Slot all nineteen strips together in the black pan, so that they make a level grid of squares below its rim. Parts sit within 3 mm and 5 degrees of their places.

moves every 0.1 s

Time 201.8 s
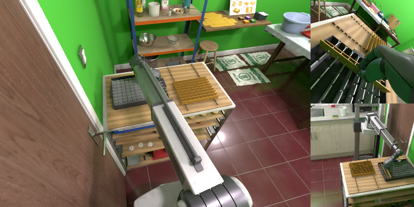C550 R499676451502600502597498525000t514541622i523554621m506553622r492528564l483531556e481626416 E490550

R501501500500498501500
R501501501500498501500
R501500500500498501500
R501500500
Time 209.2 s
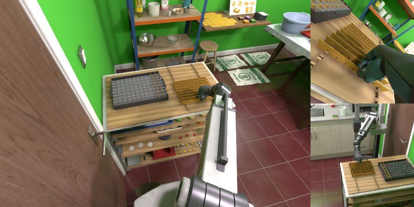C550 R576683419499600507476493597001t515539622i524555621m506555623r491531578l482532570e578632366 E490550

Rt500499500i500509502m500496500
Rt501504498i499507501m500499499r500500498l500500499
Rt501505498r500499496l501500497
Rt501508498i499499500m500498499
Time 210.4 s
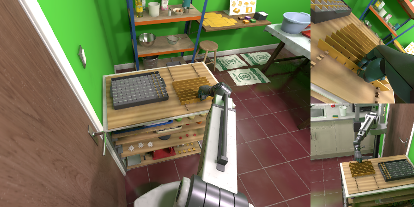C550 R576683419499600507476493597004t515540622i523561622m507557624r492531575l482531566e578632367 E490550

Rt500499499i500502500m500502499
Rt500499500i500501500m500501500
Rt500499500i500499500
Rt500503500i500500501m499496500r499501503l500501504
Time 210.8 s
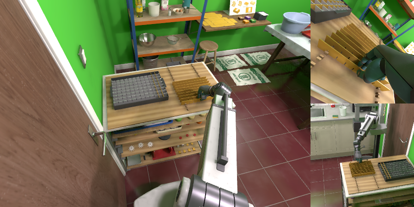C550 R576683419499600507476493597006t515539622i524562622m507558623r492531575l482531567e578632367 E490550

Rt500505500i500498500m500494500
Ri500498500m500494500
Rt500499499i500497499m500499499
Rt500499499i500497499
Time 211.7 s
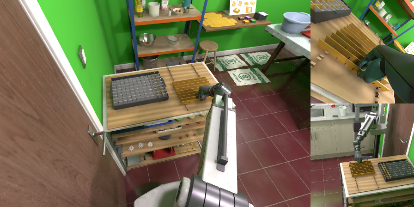C550 R576683419499600507476493597004t515539622i524560622m506555623r491532578l482532570e578632366 E490550

Ri500496499
Ri500496499
Ri500496499
hold
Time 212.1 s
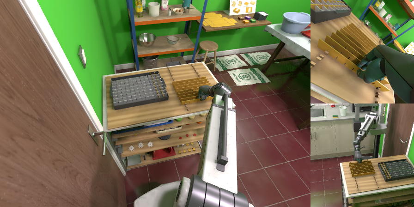C550 R576683419499600507476493597001t515539622i524555621m506555623r491532578l482532570e578632366 E490550

Ri500497499
Rt500502499i499500500
Rt501505498m500498499r501499497l501500498
Rr501499496l501499497
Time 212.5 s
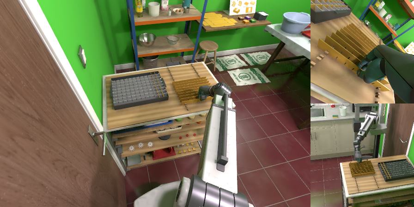C550 R576683419499600507476493597000t515540622i523556621m507555623r491531577l482532569e578632366 E490550

Ri500498500r500499496l501499496
Rt500503499r500499496l501500497
Rr500499496l501500497
Rr500499496
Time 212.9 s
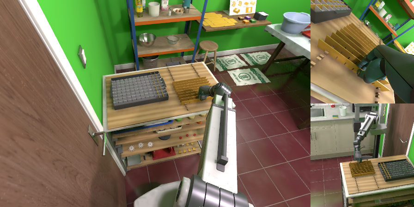C550 R576684419499600507476493597000t515540621i523555621m507555623r492530572l483531564e578632366 E490550

hold
Rt500507497i499497499m499496498
Rt501512495i499494498m499493497r500499496l501500498
R500498501t501514495l501500497
R500495501r500499496l501500496
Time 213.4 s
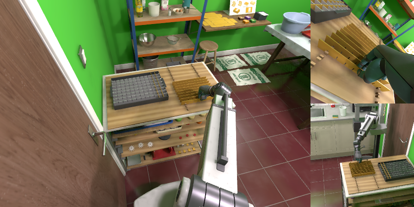C550 R576683419499600507476493597000t515541621i523554621m506554622r492529569l483531561e578632367 E490550

R499488501r500499496l501500497
R499479500r500500496l501500497
R500475500m500493497r500500496
R500476501
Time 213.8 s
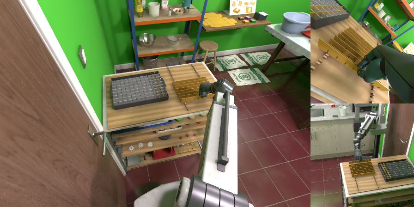C550 R576676419499600507476493597000t515542622i524555621m506554623r492529565l483531557e578626366 E490550

R500483501
R500491501
hold
hold
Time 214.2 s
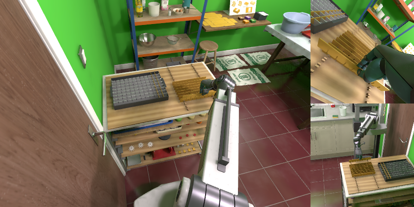C550 R576671419499600507476493597000t515542622i524554621m507554623r492529565l483531557e578622366 E490550

hold
R497490502500502500500
R492481504500504500500
R482483507500509500500
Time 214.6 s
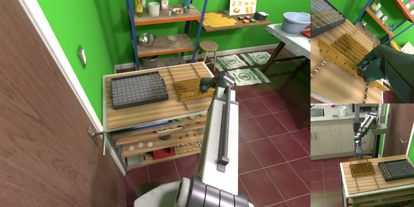C550 R574666420499600507480493598000t515542622i524554621m507554623r492529565l483531557e576619366 E490550

R472492511500515500500
R465498514500518499500
R463500514500519499500
R463500514500519499500
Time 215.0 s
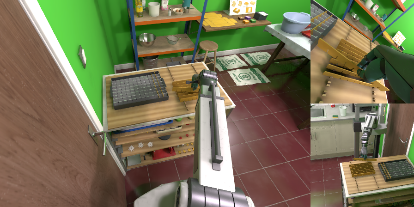C550 R560665425502600507505493600000t515542622i524554621m507554623r492529565l483531557e559617369 E490550

R463500514500519499500
R464500514500520499500
R464500514500520499500
R464500514499519499500t502512495m498492496
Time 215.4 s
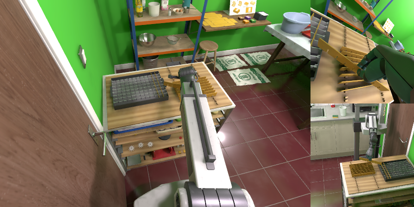C550 R544665430505600505533493594000t515542622i524554621m507554623r492529565l483531557e540617374 E490550

R464500515499519500500
R464500515500519500500
R464500514500519500500
R464500514499519499500
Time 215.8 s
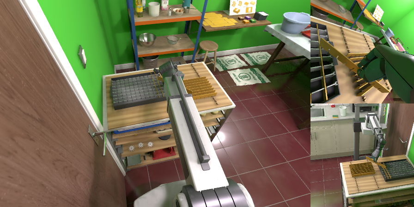C550 R529665436507600503557494582000t515541622i524555621m505554622r492529564l483531557e520617383 E490550

R464500515499519499500
R464500515499519500500
R465501514499519500500
R465500514499519500500
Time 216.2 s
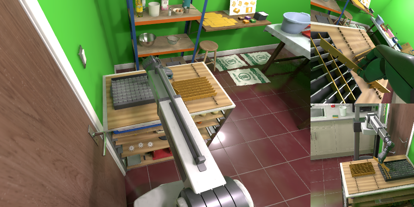C550 R514665441508600500578494563000t515541622i524555621m505554622r492529564l483531557e501617395 E490550

R465500514499519500500
R464500515499519500500
R465501515499519500500
R467501514499518500500t501512495i498493498m500493497
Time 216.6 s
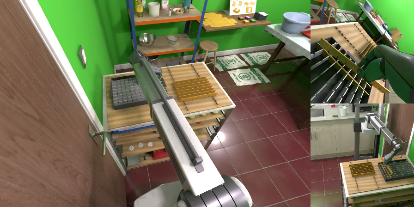C550 R499665446508600497592494539000t515541622i524555621m505554622r492529564l483531557e483617409 E490550

R470502512499516500500
R480507508499511500500
R490512505499506501500
R498509502
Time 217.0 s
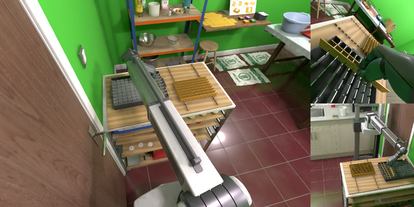C550 R491669449507600494597495526000t515541622i523554621m505554623r492529564l483531557e472620418 E490550

hold
R501500500500500500500
hold
hold
R502501500500499502500
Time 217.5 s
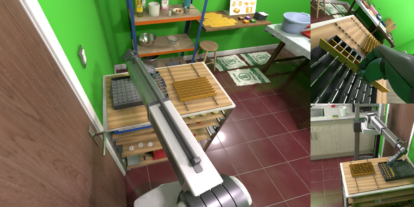C550 R491669449507600494597495525000t515541622i523554621m505554623r492529564l483531557e472620418 E490550

R503503500501497503500
R503504500t500512494i499495498
R502505500
R501505501
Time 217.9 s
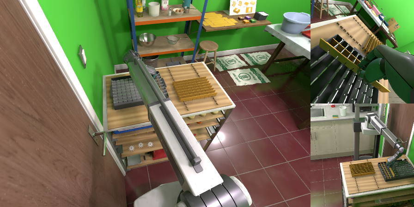C550 R492671449505600495596497528000t514541621i523554621m505553623r492529564l483531557e474621417 E490550

R501505501
R501505501
R501504502
R500503502
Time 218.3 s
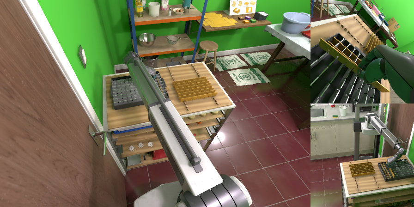C550 R492673449505600495596497528000t514541621i523554621m505553622r492529564l483531557e474623417 E490550

R500502501
R501502501
R501502501501500500500
R501503500502500501500
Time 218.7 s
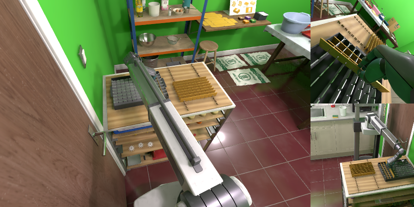C550 R492674450505600496596497528000t514541621i523554621m505553622r492529564l483531557e474624417 E490550

R501504500502500501500
R501505499502500501500
R501505499502500501500
R501503499502500500500
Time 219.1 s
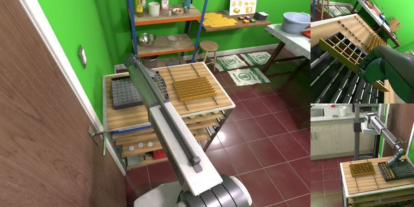C550 R492676449503600499596497528000t514541621i523554621m505553622r492529564l483531557e474626415 E490550

hold
hold
hold
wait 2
R502500500
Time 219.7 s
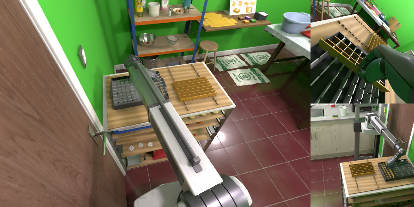C550 R492676449504600500596496528000t514541621i523554621m505553622r492529564l483531557e474626415 E490550

hold
hold
hold
R501503500
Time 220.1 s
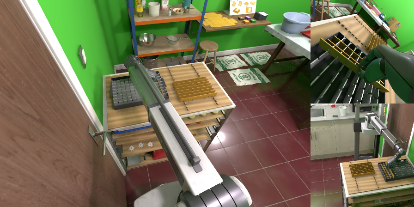C550 R492676449504600500596496528000t514541621i523554621m505553622r492529564l483531557e475626415 E490550

R501506500
R501508501500500499500
R501508500t500509497i500496499m500495497
R500505500t500503499i500499500m500498499
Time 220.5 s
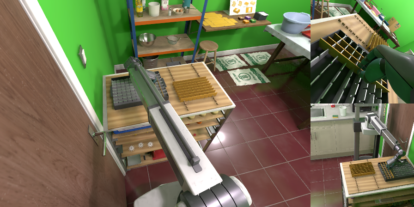C550 R492680449505600500596495528000t514540621i523554621m506553622r492529564l483531557e474629415 E490550

Rt500499500i500501500m500501500r500500501l499500500
R501500501r500500501l500500501
Ri500501500m500501500r500500499l501500500
Rt500500499i500501500m500501500r500500499l501500500
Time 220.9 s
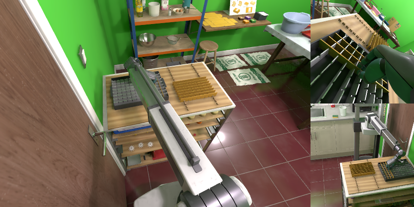C550 R492680449505600500596495528001t514539622i523555621m506554622r492529565l483531557e474630415 E490550

Rt500499499i500502500m500502500
Rt500499500
hold
hold
R501488500
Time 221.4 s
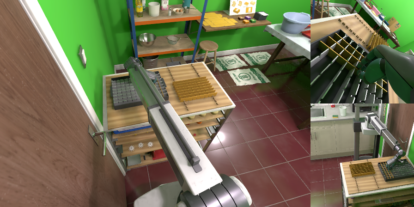C550 R492679449505600500596496528004t514538621i523557622m506556622r492528565l483531557e474630415 E490550

R504477499500498500500
R514473496500493500500t500499500i500501500m500502500r500500503l500500505
R525478493500488500500t501499500i500502500r500499505
R532486491500484500500i501502500m501502500r499502509l500501509
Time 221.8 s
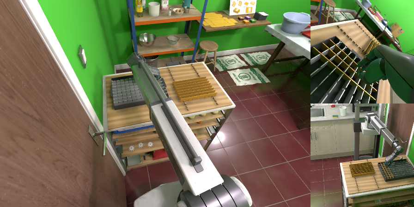C550 R499669447505600501592495539006t515537621i523558622m506558622r493528569l483530561e480621411 E490550

R535495489500481500500r499502507l500501505
R537499489501480500500r499501504
R538500489501481500500t500499500i500501500r500501503l500501502
R538500489501481499500r500501503l500501502
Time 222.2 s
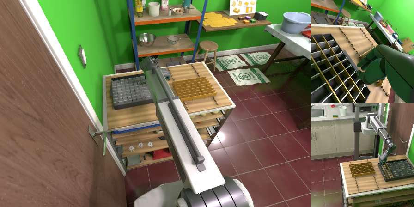C550 R514669443504600503577495563007t515537621i524559622m507559622r492530575l482532566e498620398 E490550

R537500489500481499500l500501505
R537500489500480500500t500500501r500501502
R538500489501480500500
R538500489501481500500l500500502
